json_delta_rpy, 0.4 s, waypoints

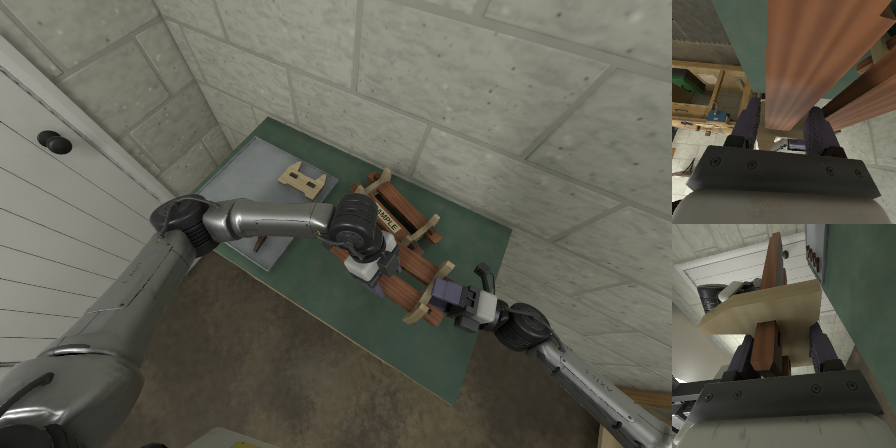R 373 -159 158, 16 99 -1, -1 -1 -100, 55. L 370 -47 179, -20 -47 -86, 91 -40 1, 54. Base. Head 15 64. Camera 220 16 701, 42 11 -90, 25 -97 0

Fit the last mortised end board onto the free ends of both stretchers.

{"right": {"position": {"x": -0.3, "y": -0.5, "z": 1.2}, "rotation": {"roll": 0.8, "pitch": -0.6, "yaw": 0.1}, "grip": 0.48}, "left": {"position": {"x": 25.8, "y": 27.9, "z": 37.1}, "rotation": {"roll": 0.3, "pitch": 0.6, "yaw": 0.3}, "grip": 0.79}, "base": {"forward": 0.0, "left": 0.0, "turn_left": -0.1}, "head": {"pan": -0.1, "tilt": 0.0}}
